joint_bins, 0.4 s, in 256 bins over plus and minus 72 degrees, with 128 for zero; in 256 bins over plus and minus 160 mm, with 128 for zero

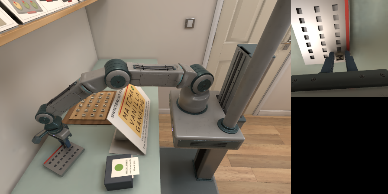R joints -18 71 -5 51 5 58 125, 723 194 33, 1 0 -100, 93 -36 1, 26. Torso joints 614. Base. Camera 265 620 710, 6 -77 -64, -100 -5 -3

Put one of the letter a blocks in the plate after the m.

132 123 131 131 125 129 112 60 128 128 128 128
